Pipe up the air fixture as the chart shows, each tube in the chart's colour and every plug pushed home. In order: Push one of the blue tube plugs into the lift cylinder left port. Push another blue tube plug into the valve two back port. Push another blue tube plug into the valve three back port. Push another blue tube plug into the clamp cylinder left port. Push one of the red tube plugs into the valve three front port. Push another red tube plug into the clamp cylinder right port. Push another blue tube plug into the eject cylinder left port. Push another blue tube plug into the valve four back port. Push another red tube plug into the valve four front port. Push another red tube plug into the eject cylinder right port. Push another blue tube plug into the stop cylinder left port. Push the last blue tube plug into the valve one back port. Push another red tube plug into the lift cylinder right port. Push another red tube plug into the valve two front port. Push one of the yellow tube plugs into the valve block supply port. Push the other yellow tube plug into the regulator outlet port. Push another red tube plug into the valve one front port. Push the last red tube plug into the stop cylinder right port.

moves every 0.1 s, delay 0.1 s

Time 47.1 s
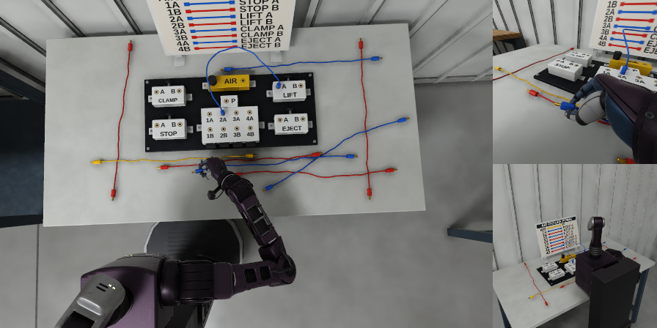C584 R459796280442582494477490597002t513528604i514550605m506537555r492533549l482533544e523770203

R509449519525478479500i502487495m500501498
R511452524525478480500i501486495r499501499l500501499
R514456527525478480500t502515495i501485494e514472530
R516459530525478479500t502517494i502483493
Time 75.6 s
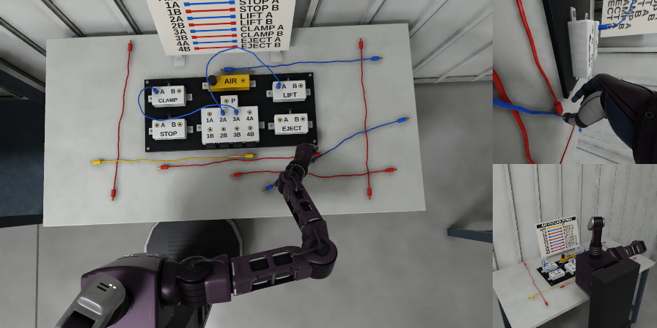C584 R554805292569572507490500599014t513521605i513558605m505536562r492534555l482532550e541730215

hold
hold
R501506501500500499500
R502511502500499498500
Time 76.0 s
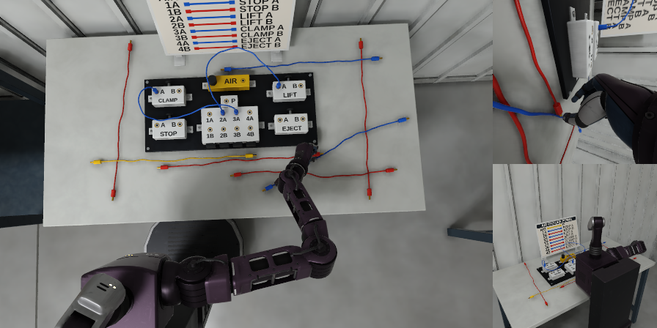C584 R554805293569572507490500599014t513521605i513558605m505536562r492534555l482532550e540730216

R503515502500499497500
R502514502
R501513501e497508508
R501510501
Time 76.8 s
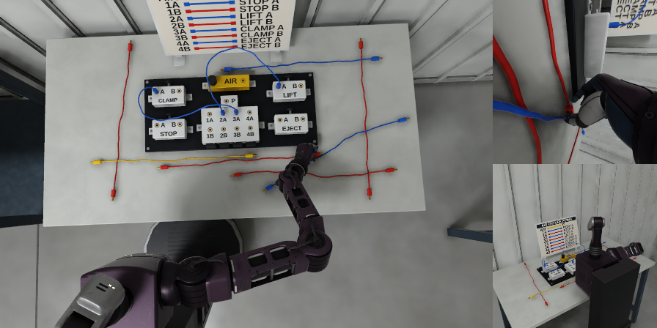C584 R556812294571570508489500599013t511521604i513558605m505536562r492534555l482532550e539734219

Rt502505500i500496500
Rt501505500
Ri500496500
Rt502506500i500496500
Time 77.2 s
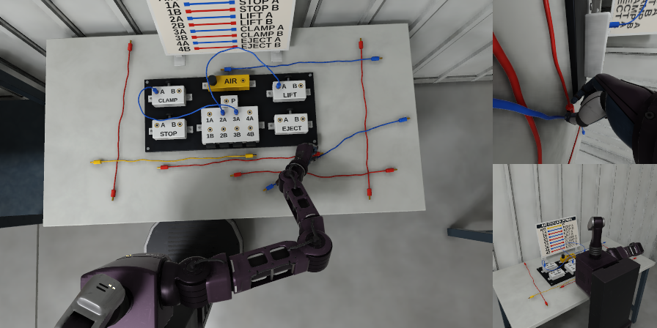C584 R556812293571570508489500599009t510524605i513554605m505536562r492534555l482532550e539734219

Ri500496500
Rt502506500i500496500
Rt502507499i500496500
Rt503505499i501497499
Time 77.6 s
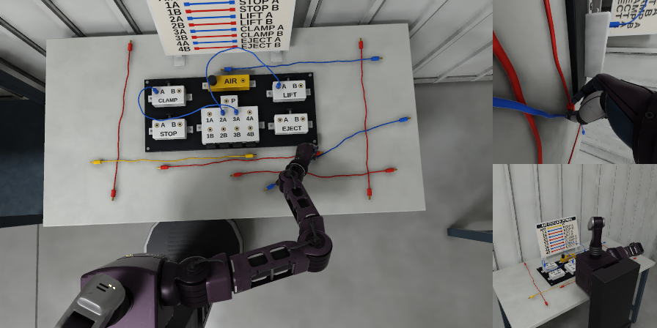C584 R556812293571570508489500599004t510527605i513551606m505536562r492534555l482532550e539734219

Rt503512497i501490497m500500498r500500499l500501499
Rt504518494i503485494m500500497r500500497l501500498
Rt504520493i503483493l501500498
Rm500500497l501500498
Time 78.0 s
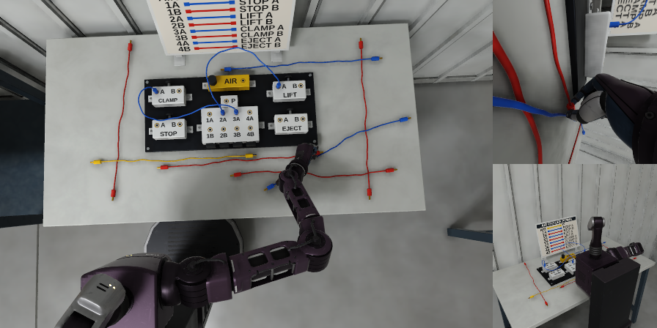C584 R556812294571570508489500599002t510529605i514550605m505537560r492533553l483533548e539735219

Rr500500498l500500498
Ri503484494m500500497r500500498l500500498
Rr500500498l500500498
hold
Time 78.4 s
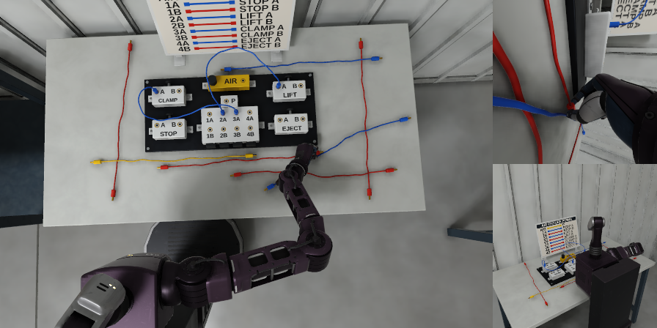C584 R556812294571570508489500599002t510529605i514550605m505537557r492533551l482533546e539734219

Rm500500498r500500498l500501498
R498500500t505520493i503482493m500500498
R496492500t506525489i504477489m500500498r500501498
R492484501t506526489i501476488m500500498l500501499
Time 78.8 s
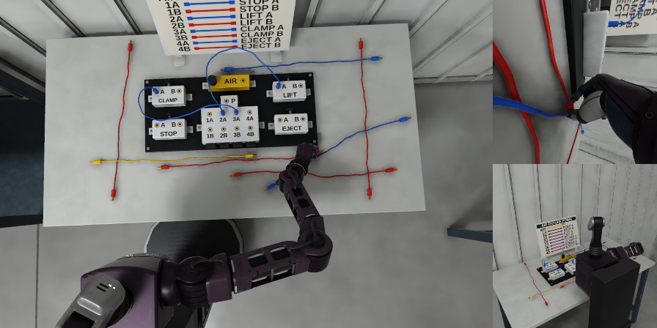C584 R556811293571570508489500599000t508531604i520548605m505537555r492534549l482534544e539734219

R491472503500501503500m500501498
R489461504500502507500t509524489r500501499
R485448505500504517500
R481440506500505527500
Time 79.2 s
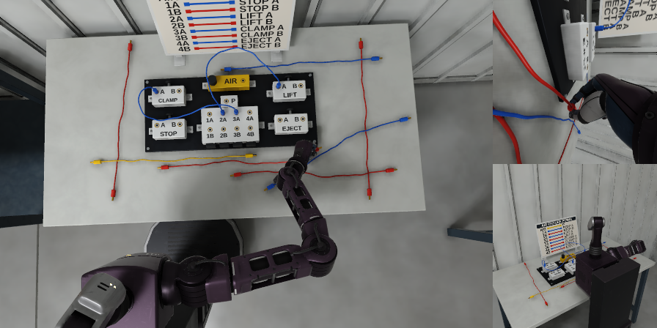C584 R552798295564576506492499600000t505531604i514548605m505538553r492535548l482535543e541726215

R472438510501506534500
R462444513501507537500
R452454517501507538500
R446462519501507538500r499501499l500501500
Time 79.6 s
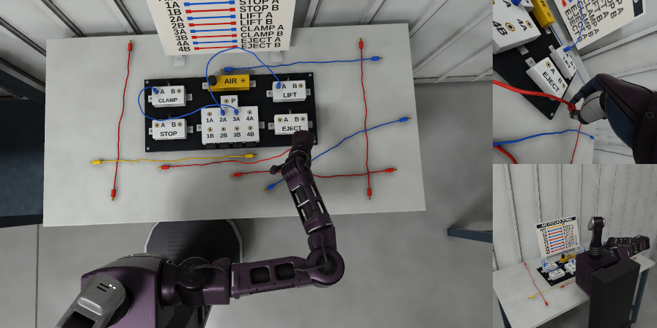C584 R538778299524597503502496600000t504531603i514548605m505538553r492535548l482535543e542719211

R442468520501507538500
R441471519501508538500
R439476519500508538500
R439482520500508537500
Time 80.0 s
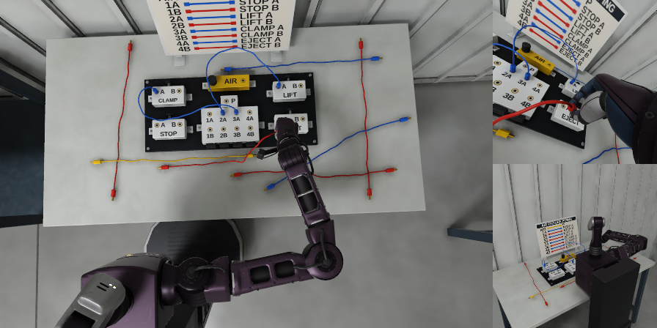C584 R515767307476597505513498599000t504531603i514548605m505538553r491536547l482535543e541722217

R440497519501507537500
R442513519501507536500
R456528513501506529500
R472537508500504519500e495517510
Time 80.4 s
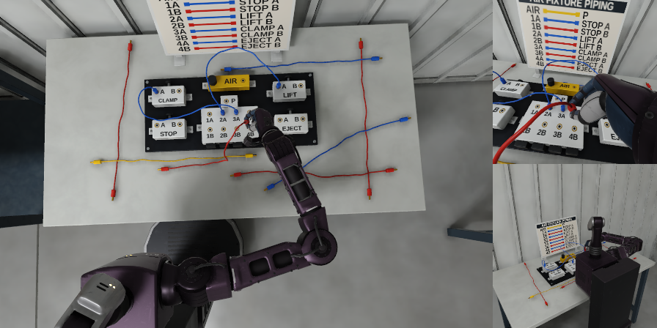C584 R492769314437577509521505598000t504531603i514548605m505538553r491536547l481535543e539729224

R487540503501502510500
R495539501
R498534499
R499530499t512524490
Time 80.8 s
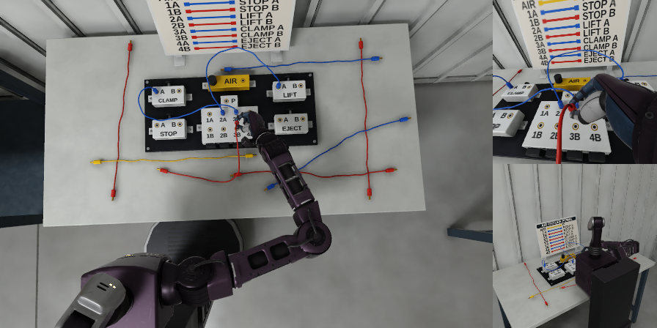C584 R489783315430571511522507597000t504531603i514548605m505538553r491536547l481535543e537734226

R499525499
R499522500
R499515500
hold
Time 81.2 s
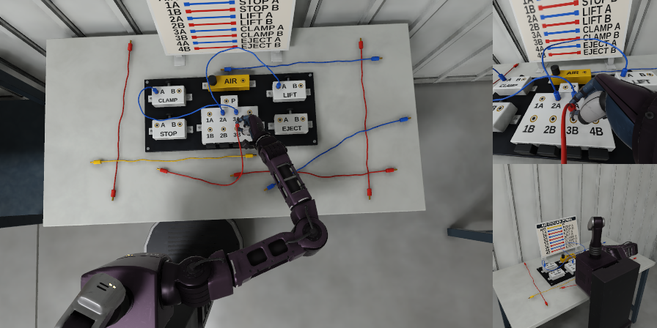C584 R489792315430571511522507597000t504531603i514548605m505538553r491536547l481535543e536738228

R500501499
hold
hold
hold
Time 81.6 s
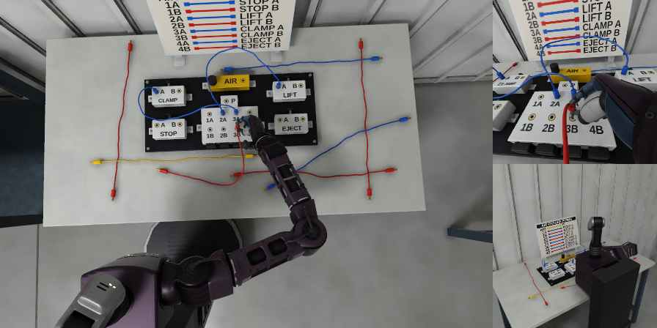C584 R489792315430571511522507597000t504531603i514548605m505538553r491536547l481535543e536738227

hold
hold
hold
hold
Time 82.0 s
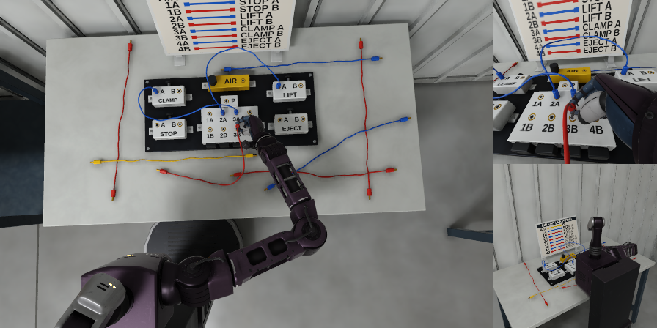C584 R489792315430571511522507597000t504531603i514548605m505538553r491536547l481535543e536738227

hold
hold
R497500500493500499500
R496500501487500499500
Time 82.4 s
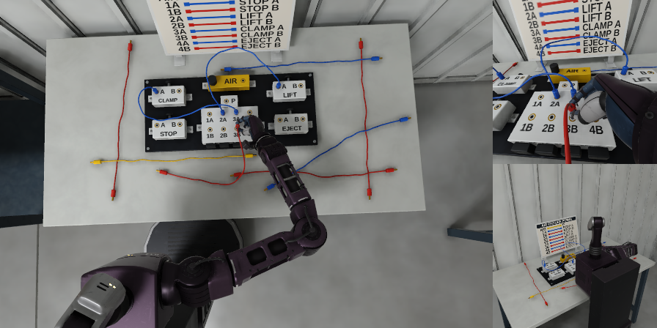C584 R489792315431571510522509597000t504531603i514548605m505538553r491536547l481535543e536738228

R496500502483500499500
R496500502484500499500
R498500501489500499500t513525489
hold
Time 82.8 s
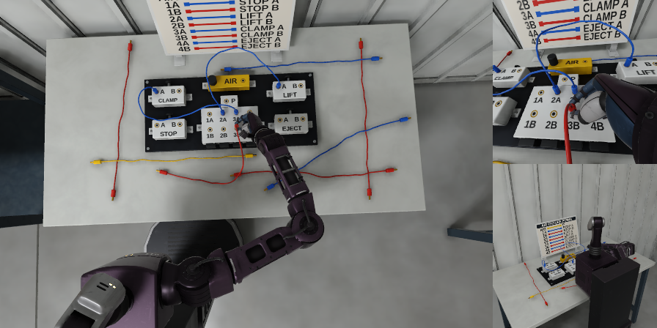C584 R488793315431572495523527593000t504531603i514548605m505538553r491536547l481535543e534739233

R499499499
hold
hold
R499502500500500501500
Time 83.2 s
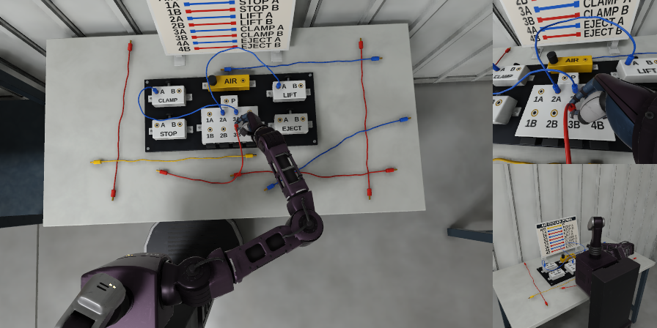C584 R488792315431573495523528593000t504531603i514548605m505538553r491536547l481535543e534739233

R500504500500500502500
R500506500
R500506500
hold
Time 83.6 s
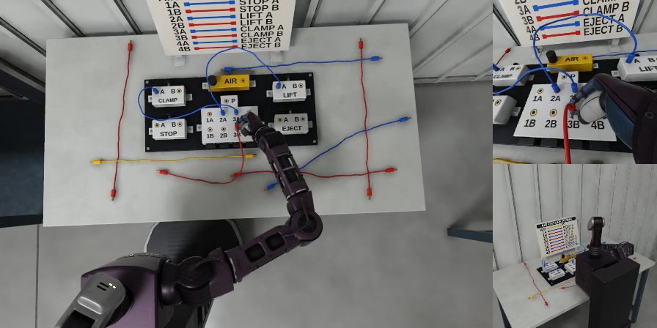C584 R489794315430571495522529593000t505531603i514548605m505538553r491536547l481535543e533740233

hold
hold
R499503500
R499504500
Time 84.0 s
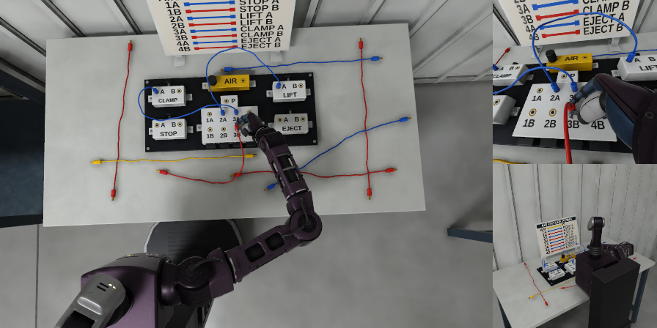C584 R489795315430571495522529593000t506530604i514548605m505538553r491536547l481535543e533740233

R498505499
R498506499499500500500
R499506499
R499506499
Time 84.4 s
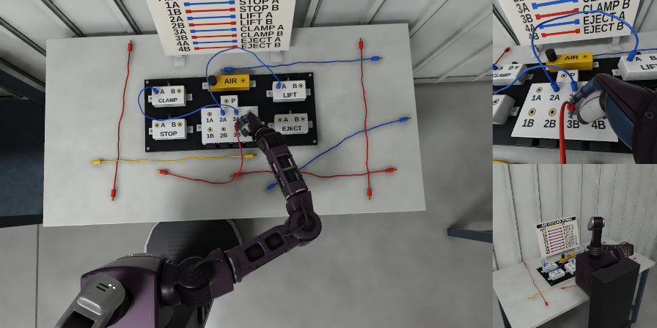C584 R488796315430571495522529593001t507530604i514548605m505538553r491536547l481535543e533741234

R499505499t509526489
R498506499
R499508499
R499509498
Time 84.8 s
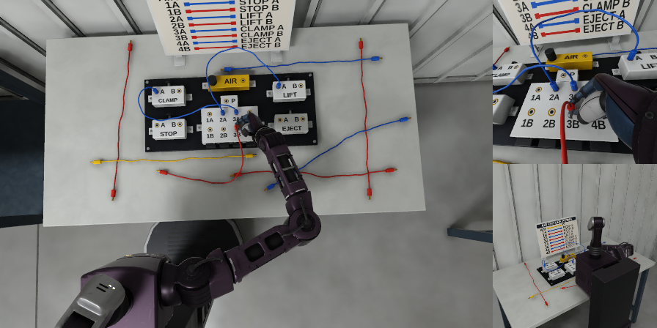C584 R489796315430571495522529593001t507529604i514548605m505538553r491536547l481535543e533741234

R498510498
R498511498
R498512498
R498512498
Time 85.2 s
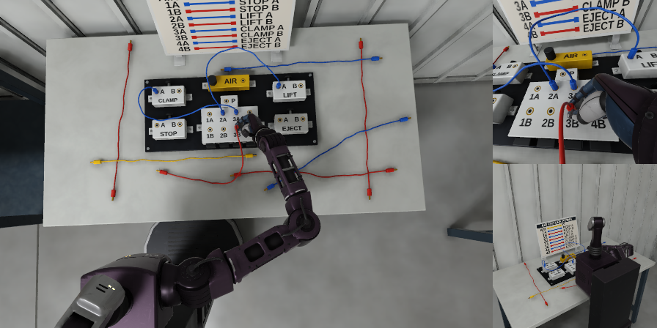C584 R489798315430571495522529593001t507529604i514547605m505538553r491536547l481535543e532742234

R498511498t507527488
R497512497
R497512497
hold
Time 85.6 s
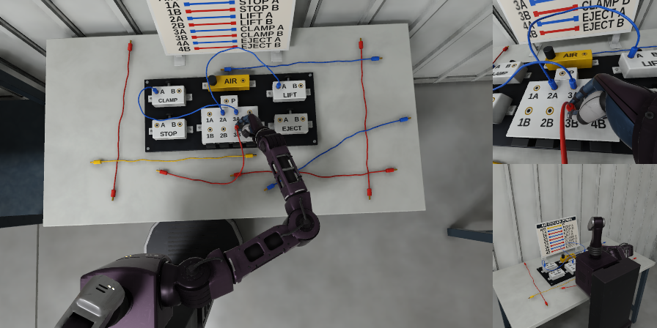C584 R489799315430571495522528593002t508528604i514547605m505538553r491536547l481535543e532742234

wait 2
R498506498
R498502499
R498499499
R498498499t506521492i502483492
